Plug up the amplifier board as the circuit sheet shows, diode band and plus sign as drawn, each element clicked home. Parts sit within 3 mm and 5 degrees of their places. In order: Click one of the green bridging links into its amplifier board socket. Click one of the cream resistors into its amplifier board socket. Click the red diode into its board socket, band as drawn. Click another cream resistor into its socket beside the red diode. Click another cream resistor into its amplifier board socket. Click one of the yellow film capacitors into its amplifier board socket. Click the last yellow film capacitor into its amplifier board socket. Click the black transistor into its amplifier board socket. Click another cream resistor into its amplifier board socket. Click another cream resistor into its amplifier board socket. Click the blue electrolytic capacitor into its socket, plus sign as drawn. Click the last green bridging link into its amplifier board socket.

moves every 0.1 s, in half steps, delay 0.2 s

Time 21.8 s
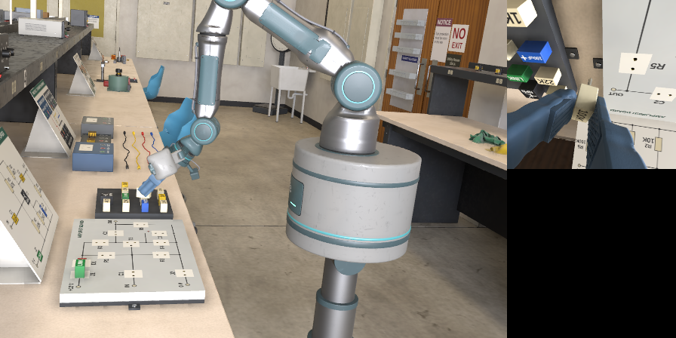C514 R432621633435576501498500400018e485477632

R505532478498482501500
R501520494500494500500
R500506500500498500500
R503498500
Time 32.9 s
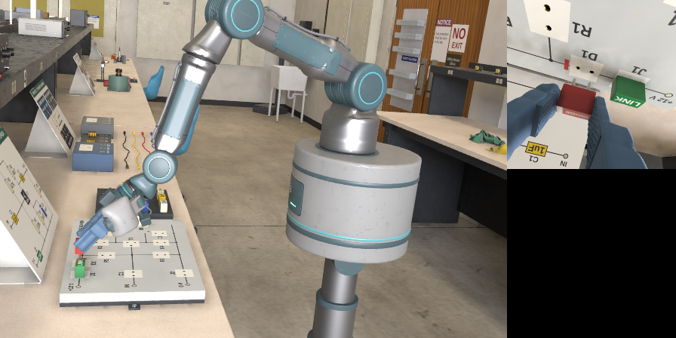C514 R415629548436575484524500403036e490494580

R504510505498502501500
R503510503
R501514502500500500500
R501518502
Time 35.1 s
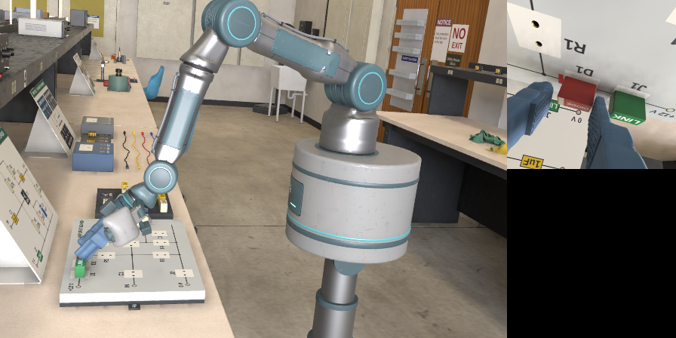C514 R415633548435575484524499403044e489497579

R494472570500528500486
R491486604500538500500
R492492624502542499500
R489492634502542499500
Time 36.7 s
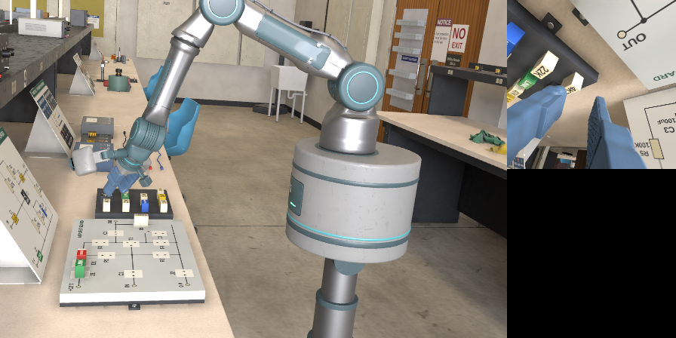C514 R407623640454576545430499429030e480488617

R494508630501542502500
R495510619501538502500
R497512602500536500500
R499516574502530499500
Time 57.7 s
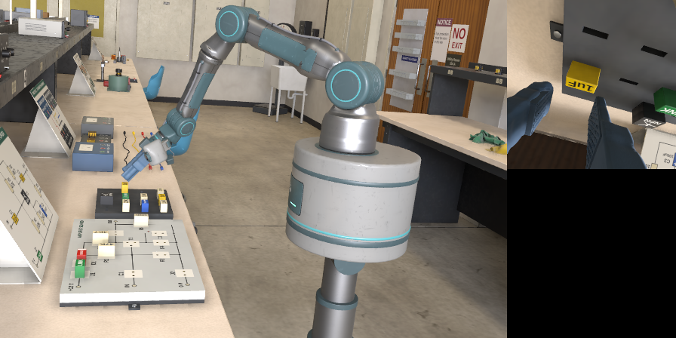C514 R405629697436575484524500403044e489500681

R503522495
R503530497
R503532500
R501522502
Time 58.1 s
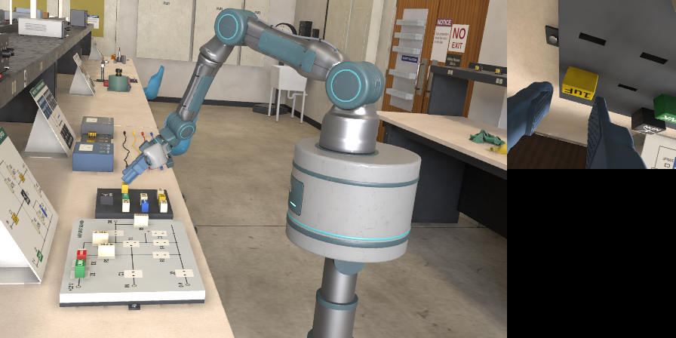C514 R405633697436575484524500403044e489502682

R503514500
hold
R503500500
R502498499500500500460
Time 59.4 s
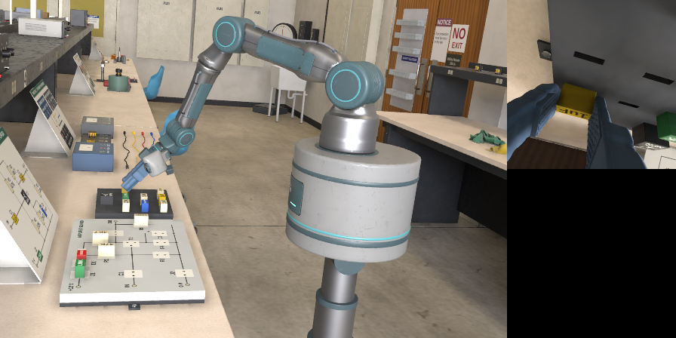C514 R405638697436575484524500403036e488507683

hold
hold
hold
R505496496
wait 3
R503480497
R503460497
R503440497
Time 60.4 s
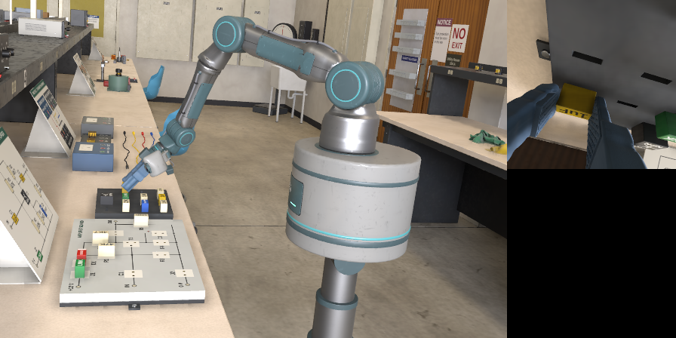C514 R405638697436575484524500403036e488507683

R504436492
R507442471
R511456441
R515468409
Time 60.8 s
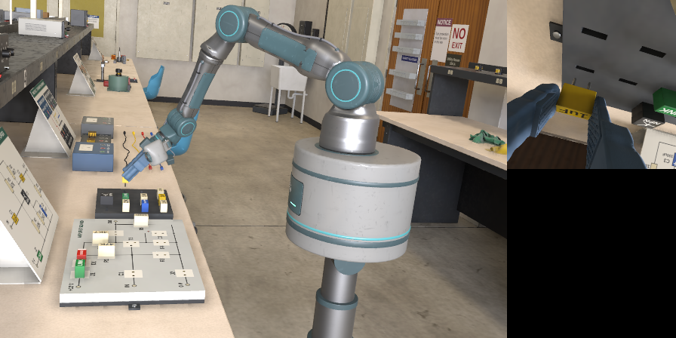C514 R406628696436575484524500403036e490498681

R520476387
R524482376
R526486372
R524490370
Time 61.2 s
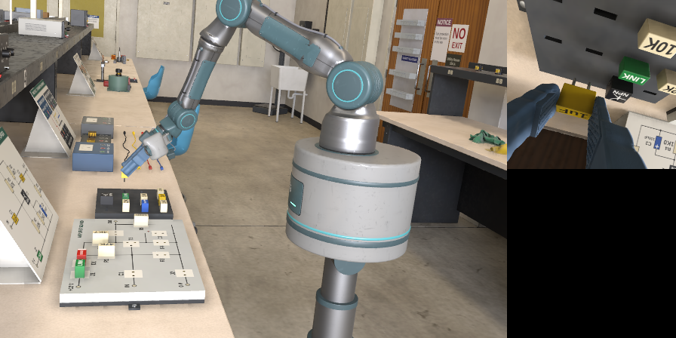C514 R408621679436575485524500403036e489487671

R524494370
R524496370
R524498370
R524502370
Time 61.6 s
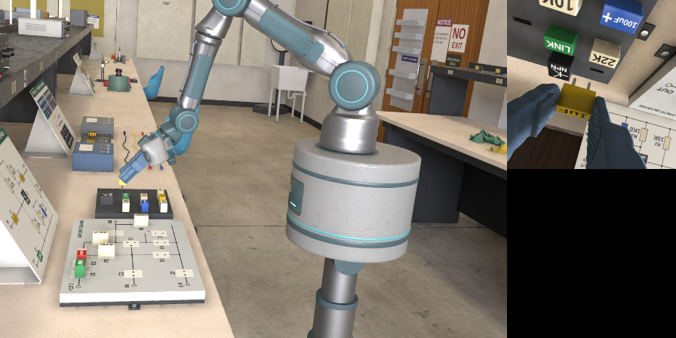C514 R412619656436575485523500403036e486481654

R524504370
R524506373
R524510376
R523516390
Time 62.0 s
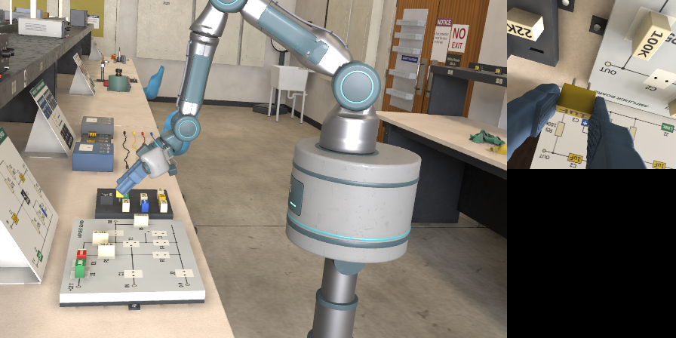C514 R418620625436575485523500403036e484479634

R518522409
R512528446
R506530476
R503520495
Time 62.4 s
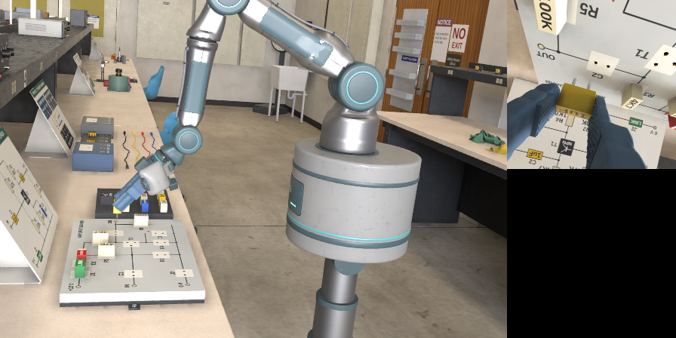C514 R422623602436575485523500403036e483482615

hold
hold
hold
hold
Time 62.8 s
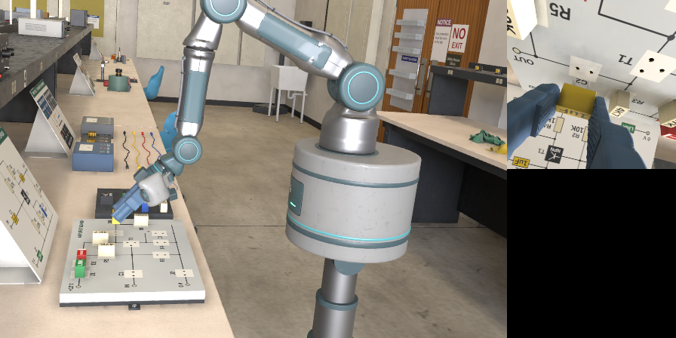C514 R422628598436575484524500403036e481486612

R501498502
R501498504
R501498504
hold
hold
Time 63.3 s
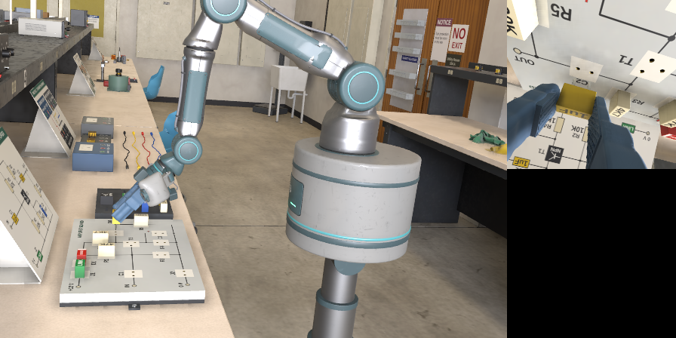C514 R422628599436575484524500403036e481486613

R503510500
R503520500498498501500
R501524502
R501520502
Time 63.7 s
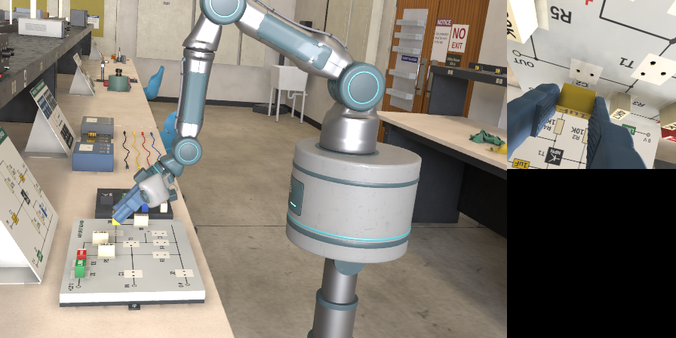C514 R422630599436575484524500403036e481487613

R503518500
R503520500
R501524502
R501522502
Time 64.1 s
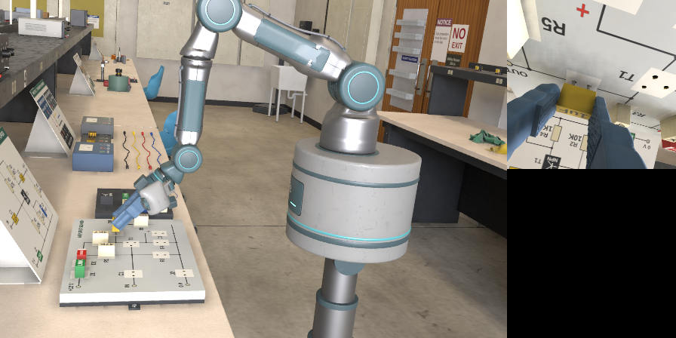C514 R422634599435574483525500403036e479492613

R501520502
hold
hold
R503504500
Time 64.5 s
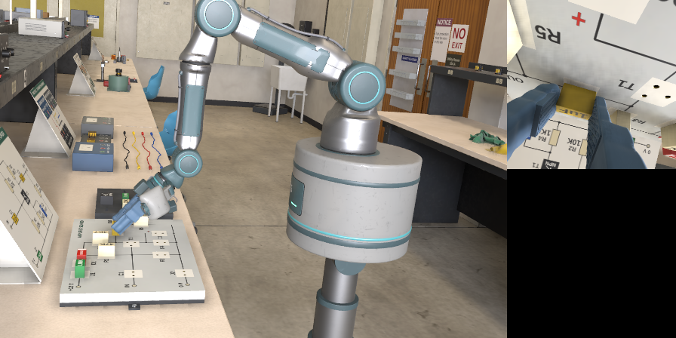C514 R422636599435574483525500403036e477495613

R503498500500500497510
R503498500499500498507
hold
R503496503
R503492503
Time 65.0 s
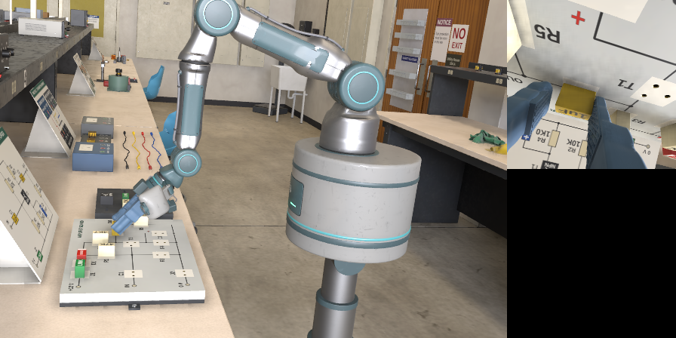C514 R422636599435574483525499403046e478494613

R503478500
R503460497
R503444497
R503438503
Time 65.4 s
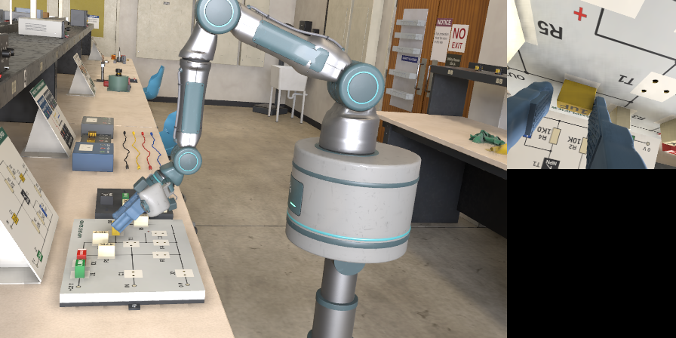C514 R422634599435574483525499403044e478493613

R507452530502500499500
R516470562
R524484594
R527490613499502498500
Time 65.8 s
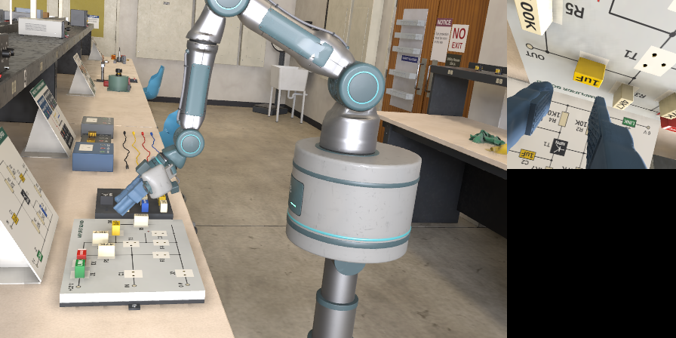C514 R424623603436575484525500403044e483482615

R530496623500502497500
R530498626
R530500626502500499500
R533504626
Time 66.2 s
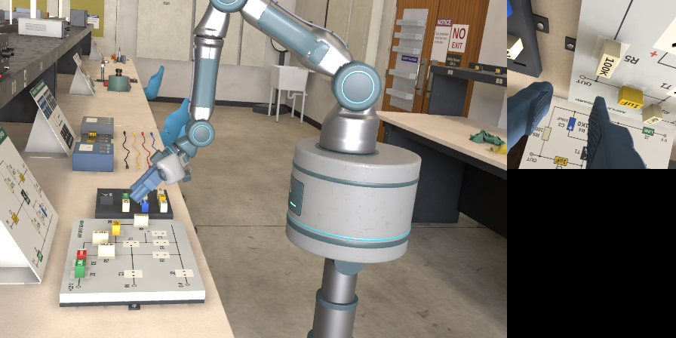C514 R429622627437576484524499403044e484479634

R531506625502502499500
R532510622502502499500
R529514609
R524518592503502497500
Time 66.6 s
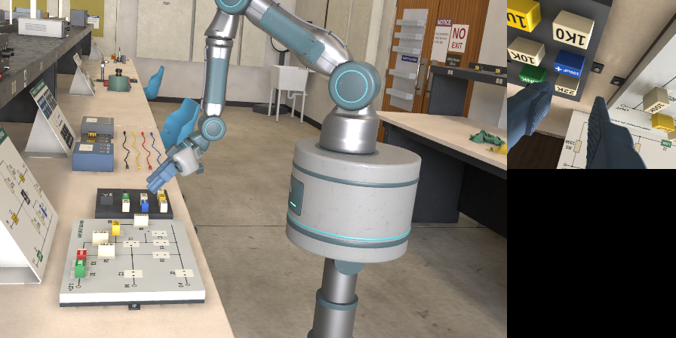C514 R435623654437576484524500403044e488480657

R517522564
R511522541
R507514518
R504502505500500500500
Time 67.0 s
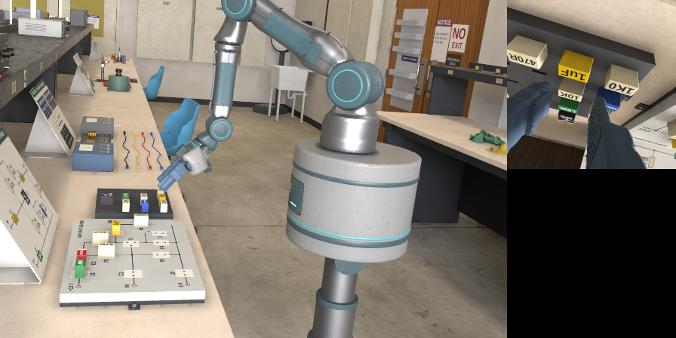C514 R439628671438577485524500403044e493484674

hold
hold
R502498499
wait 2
R502498496
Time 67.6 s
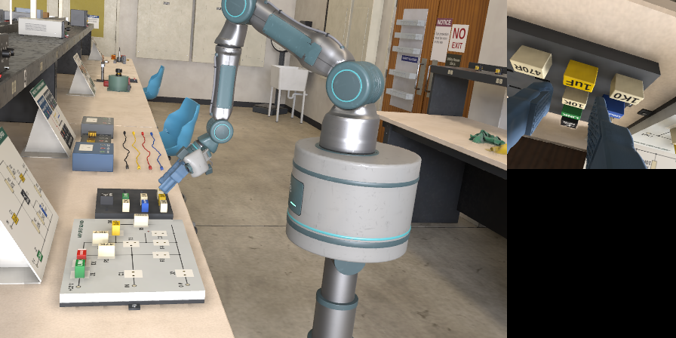C514 R440629673438577485524500403044e493486676

hold
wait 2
R503506500
R504516502
R504528502
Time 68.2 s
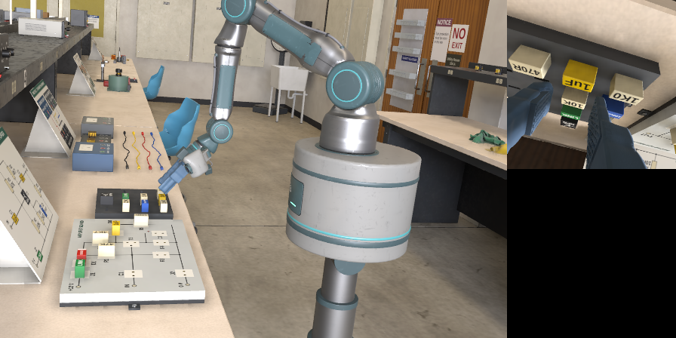C514 R440629673438577485524500403044e493486676

R504534499
R502530499
R500518500
R503508500
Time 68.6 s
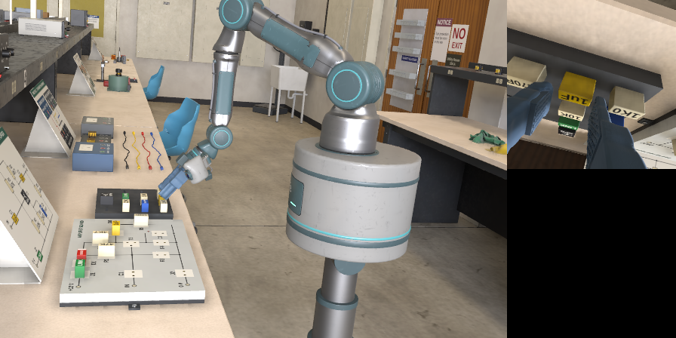C514 R440634673438577485524500403044e491491678

R503500503
hold
hold
hold
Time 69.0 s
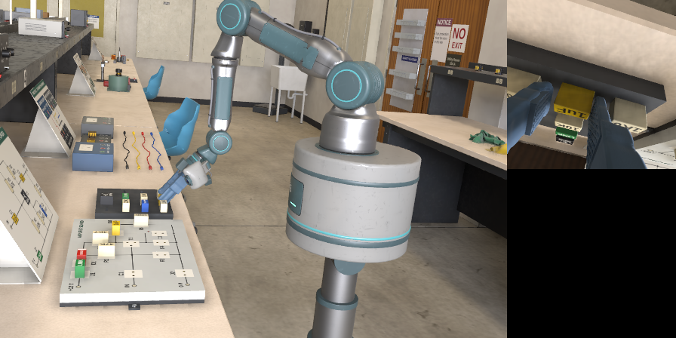C514 R440638674438577485524500403044e490494679

R502496499500500500460
R503496497500500500460
R503498497500500500460
R502498499500500500460
R502498499500500500490
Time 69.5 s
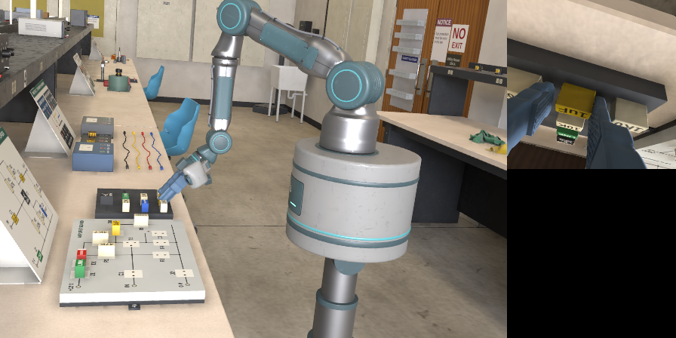C514 R440638674438577485524500403037e490494679

R502498499500500500490
R503498497500500500490
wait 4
R502480499
R502460499
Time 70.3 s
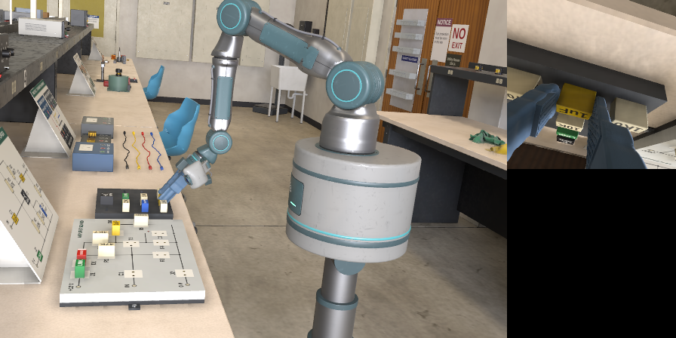C514 R440638674438577485524500403036e490494679

R502442499
R504436492
R504444468
R504458436
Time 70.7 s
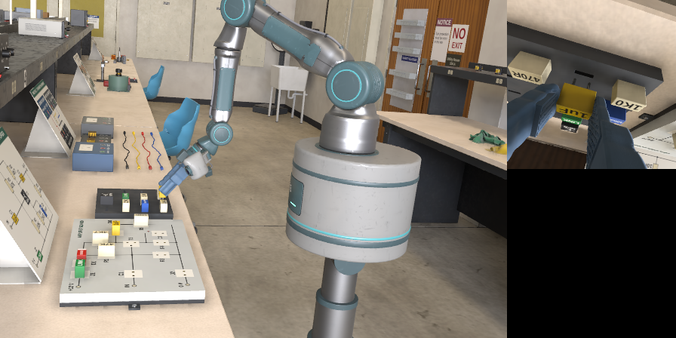C514 R440631674438577485524500403036e492488677

R505472402
R507478380
R508484369
R509486365
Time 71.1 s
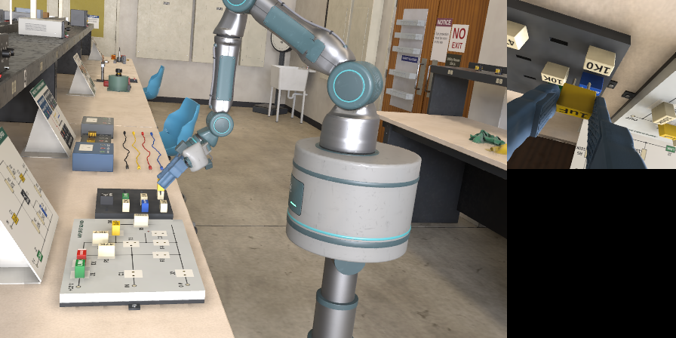C514 R440622659438577485524500403036e492478667

R508490363
R508492363
R509494365
R509494365
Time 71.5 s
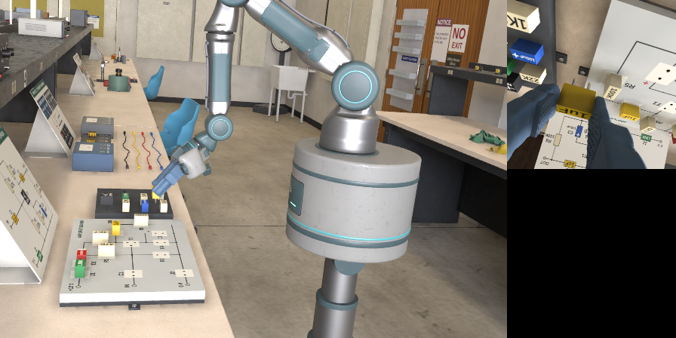C514 R442620630438577485523500403036e487475643

R509496365
R509498365
R508500366
R508500366
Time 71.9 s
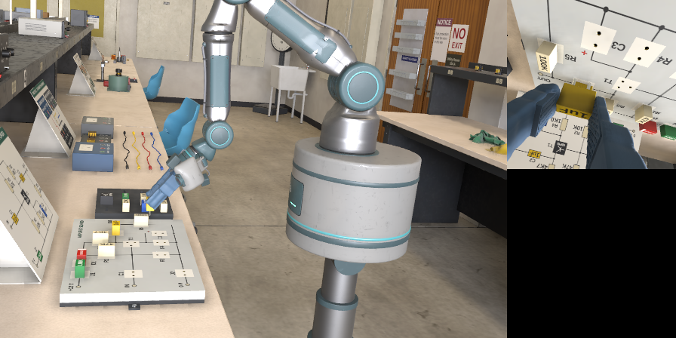C514 R443619601438577485523500403036e487475616

R508502366
R508504366
R509508367
R509510370
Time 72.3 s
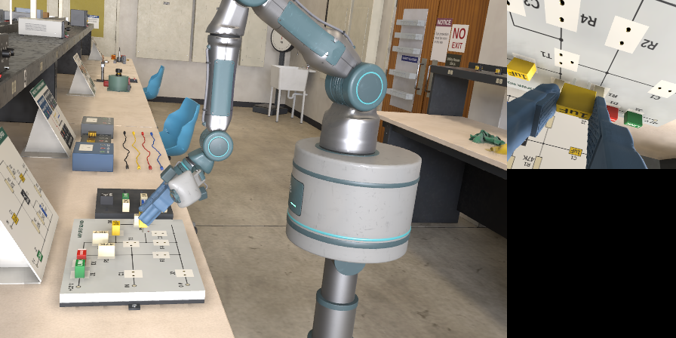C514 R444620572438577485523500403036e494476591

R508514384
R507518406
R504524442
R502528475
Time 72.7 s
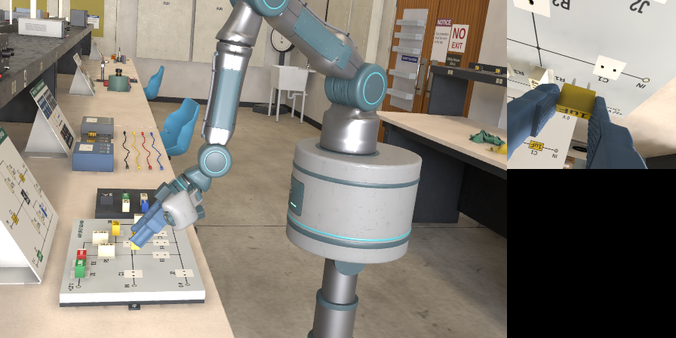C514 R446623548438577485523500403036e503481573

R501518494
R501504502
hold
hold
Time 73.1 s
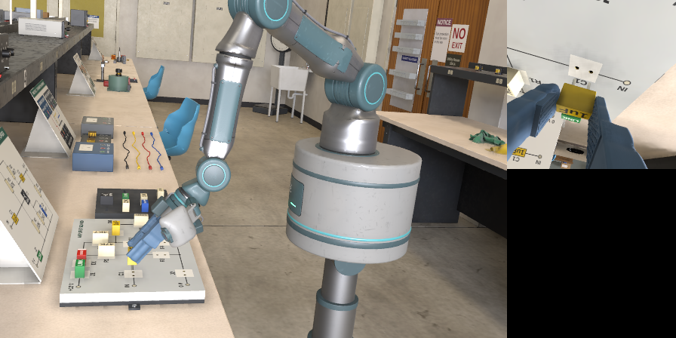C514 R446628540438577485524500403036e504487567

hold
hold
R501496504
R502496506
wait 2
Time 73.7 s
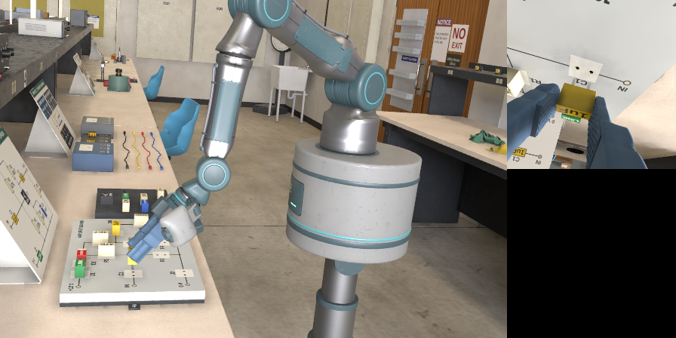C514 R446628540438577485524500403036e504487567

hold
R504502505
R507508505500498500500
R507512505
R503510503
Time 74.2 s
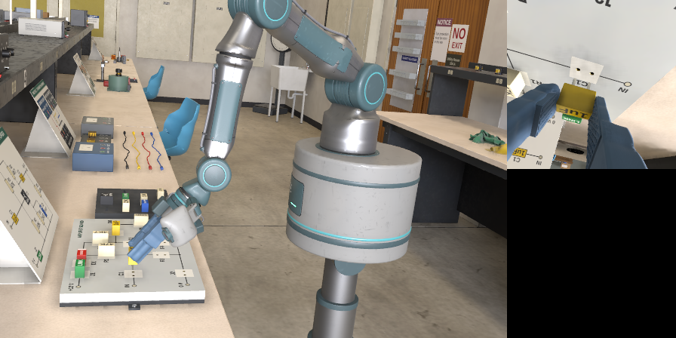C514 R446629541438577485524500403036e504487567

R500512503
R501514502
R503518503
R501522502
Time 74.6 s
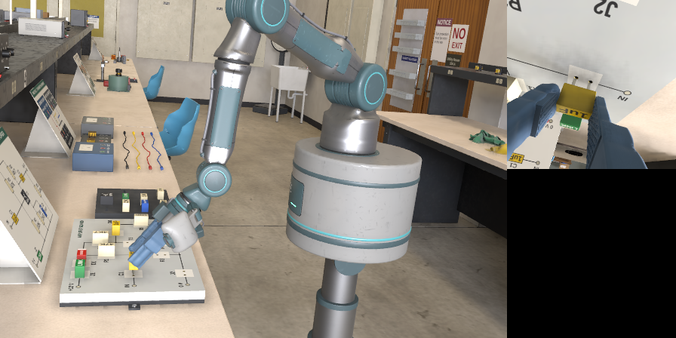C514 R447632541438577484525500403036e503489566

R500524503499500498500
R500522503
hold
R500514503
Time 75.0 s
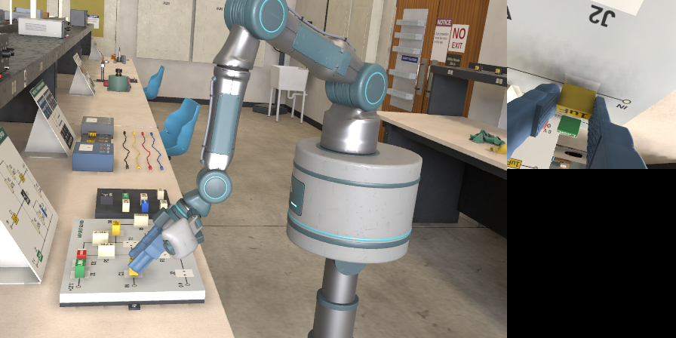C514 R447635541438577484525500403036e502493565

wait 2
R501504502
R500498503499500498510
R501496504499500498507
hold
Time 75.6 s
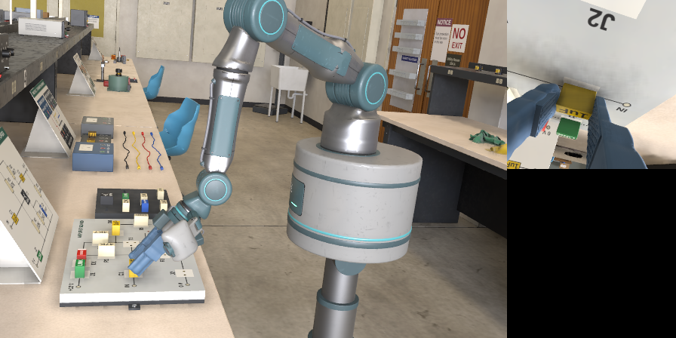C514 R447636541438577484525500403036e501494565

R501496504
R503494503
R501478502
R503460500
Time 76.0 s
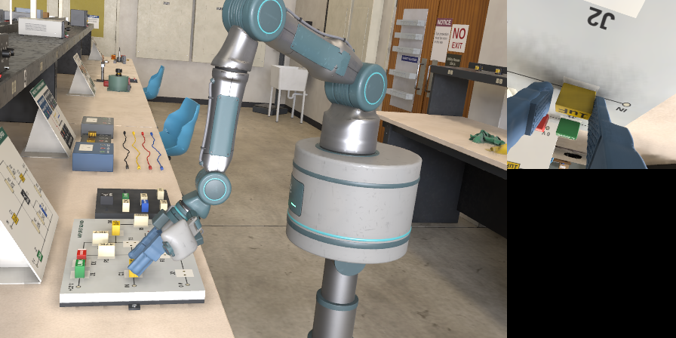C514 R447636541439577484525499403044e501493565

R503442500
R501438504
R490452532
R477474563
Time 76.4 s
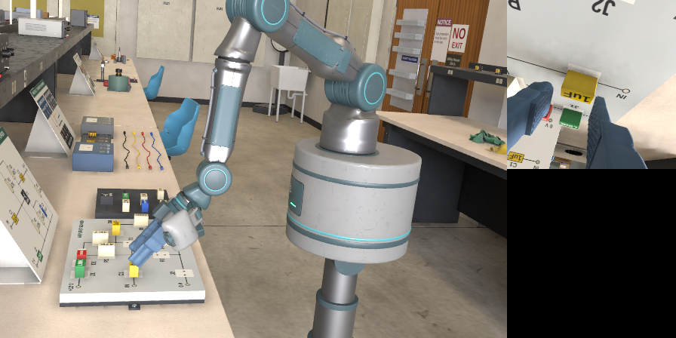C514 R447631540439577484525499403044e503487567

R465486592
R458490608
R458492618501502502500
R458494621
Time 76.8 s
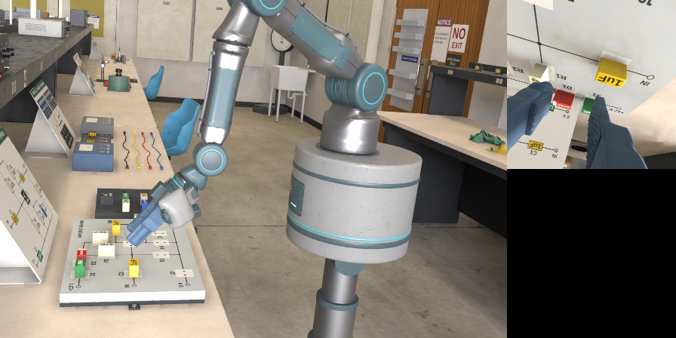C514 R442623552439577484525499403044e500480577

R456494622
R455496624
R455498624
R455498624
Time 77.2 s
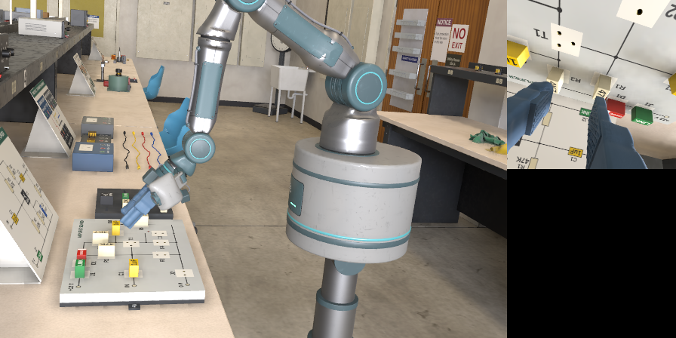C514 R433622577438577484525500403044e490479595

R456498622500502503500
R455500621
R455502621
R454502622
